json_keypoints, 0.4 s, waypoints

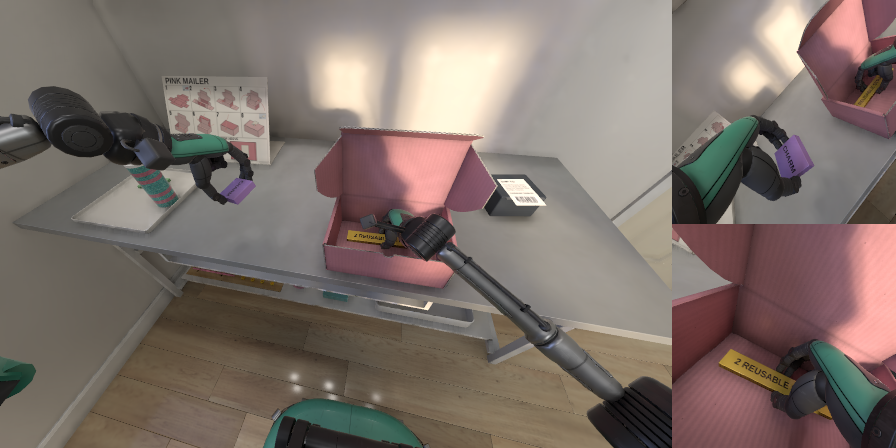R 545 -34 801, 14 22 -96, 99 -2 14, 28, tips 15 26 124, 24 69 126, 6 69 125, -10 43 56, -22 42 51. L 473 287 993, 17 -6 -98, -91 37 -17, 49, tips 16 -13 124, 24 -78 125, 7 -77 125, -10 -43 56, -22 -42 51. Base. Head 10 38. Camera 153 15 1264, 67 14 -73, 17 -98 -3
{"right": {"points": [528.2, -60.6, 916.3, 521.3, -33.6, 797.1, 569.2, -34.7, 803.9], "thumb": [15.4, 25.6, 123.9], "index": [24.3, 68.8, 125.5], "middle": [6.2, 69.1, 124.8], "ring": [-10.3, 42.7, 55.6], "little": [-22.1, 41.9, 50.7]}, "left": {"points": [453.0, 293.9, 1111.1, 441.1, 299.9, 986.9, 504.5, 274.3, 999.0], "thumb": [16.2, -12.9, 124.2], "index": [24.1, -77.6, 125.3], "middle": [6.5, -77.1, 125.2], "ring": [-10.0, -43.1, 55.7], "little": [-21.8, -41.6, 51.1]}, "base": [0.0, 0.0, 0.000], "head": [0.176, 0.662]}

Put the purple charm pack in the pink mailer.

{"right": {"points": [528.3, -60.4, 914.4, 512.0, -33.4, 793.8, 578.5, -34.9, 803.2], "thumb": [14.6, 13.5, 124.8], "index": [24.3, 75.4, 125.4], "middle": [6.2, 75.7, 124.7], "ring": [-10.2, 41.6, 60.7], "little": [-21.2, 39.9, 55.6]}, "left": {"points": [453.6, 294.1, 1110.8, 448.3, 297.4, 987.8, 498.5, 277.1, 997.4], "thumb": [17.3, -28.0, 122.2], "index": [22.6, -71.2, 124.4], "middle": [6.3, -68.7, 123.2], "ring": [-10.1, -43.4, 55.5], "little": [-21.4, -41.5, 51.1]}, "base": [0.6, 0.5, 0.000]}
